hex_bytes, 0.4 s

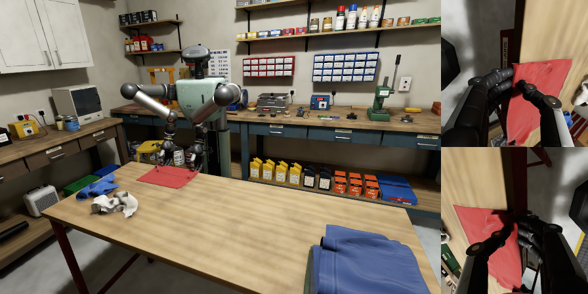R -387 613 1293, -20 87 -45, 36 50 79, 12, tips 0 -16 145, 23 13 147, 0 14 146, -23 13 147. L -186 611 1200, -21 87 -45, -36 -50 -79, 9, tips 0 14 145, 23 -11 147, 0 -13 147, -23 -12 147. Base. Camera 1463, -2 37 93, 100 5 0

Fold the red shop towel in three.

7FF7E87F6800800800FFF80084A7FD8007B98028007B68028007BA8028058177FA800800800FFF8007B0803800858803800847804800845802800800800
